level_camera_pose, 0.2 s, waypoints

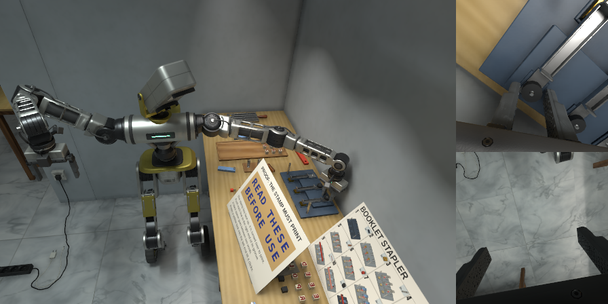R -562 685 700, 0 100 0, 99 0 16, 110. L 498 953 884, 0 100 0, -60 0 80, 31. Base. Camera 1009, 2 63 78, 100 -4 0
R359671425500600500599500516110 L624738471500600500440500580031 B500500500

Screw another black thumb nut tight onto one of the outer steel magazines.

L624739471500600500426500567024
